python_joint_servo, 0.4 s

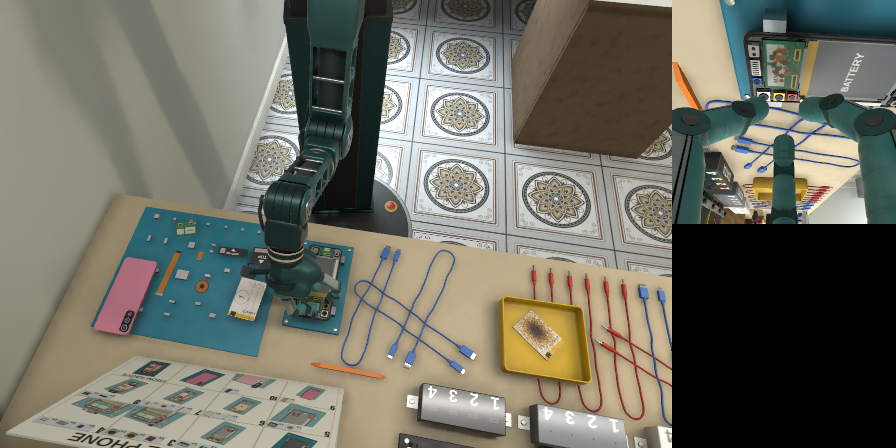R joints 15 10 112 2 -87 -150, 474 -50 72, 7 34 -94, -79 59 16, 29, tips 0 -23 153, 19 11 152, -20 11 152. Torso joints 650. Base. Camera 748 -9 860, -48 -1 -88, 1 100 -1
arm.servo_j([0.262, 0.175, 1.954, 0.030, -1.521, -2.620])
arm.gripper.move(0.029)
arm.move_thumb(0.000, -0.023, 0.153)
arm.move_index(0.019, 0.011, 0.152)
arm.move_middle(-0.020, 0.011, 0.152)
torso.move(0.650)
base.move(0.000, 0.000, 0.000)

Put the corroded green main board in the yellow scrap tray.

arm.servo_j([0.302, 0.173, 1.934, 0.046, -1.501, -2.654])
arm.move_index(0.019, 0.012, 0.152)
